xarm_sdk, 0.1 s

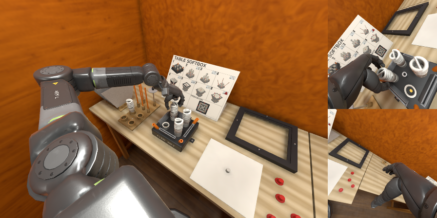R 391 -256 1212, 0 0 -100, 100 0 0, 96, tips 15 -12 123, 21 106 124, 4 106 125, -13 107 122, -28 104 102. L 431 386 950, -1 0 -100, -94 33 1, 49, tips 15 -15 124, 24 -79 125, 6 -78 125, -10 -40 66, -22 -39 59. Base. Head 46 42. Camera 65 61 1396, 49 53 -69, 72 -69 -2
right.set_servo_cartesian([391.5, -256.2, 1212.4, -179.8, -0.1, 90.0])
right.set_gripper_position(850)
right.move_thumb(14.9, -12.0, 123.1)
right.move_index(21.1, 105.6, 124.2)
right.move_middle(3.9, 106.3, 125.3)
right.move_ring(-12.6, 106.7, 121.6)
right.move_little(-28.1, 104.4, 102.2)
left.set_servo_cartesian([431.2, 386.1, 950.5, 179.7, -0.3, -109.5])
left.set_gripper_position(431)
left.move_thumb(14.7, -14.8, 124.1)
left.move_index(23.7, -78.7, 125.0)
left.move_middle(5.7, -78.2, 124.8)
left.move_ring(-9.6, -40.2, 65.9)
left.move_little(-21.5, -39.5, 59.2)
base.move(0.0, 0.0, 0.0)
head.move(46.4, 42.4)

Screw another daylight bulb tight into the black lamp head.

right.set_servo_cartesian([391.2, -256.2, 1212.5, -179.8, -0.1, 90.0])
left.set_servo_cartesian([431.9, 385.9, 950.6, 179.7, -0.3, -88.5])
left.set_gripper_position(428)
left.move_thumb(14.8, -14.8, 123.6)
left.move_index(23.7, -78.9, 125.0)
left.move_middle(5.7, -78.3, 124.8)
left.move_ring(-9.7, -40.5, 65.4)
left.move_little(-21.3, -39.5, 59.2)
base.move(-0.1, 0.1, 0.0)
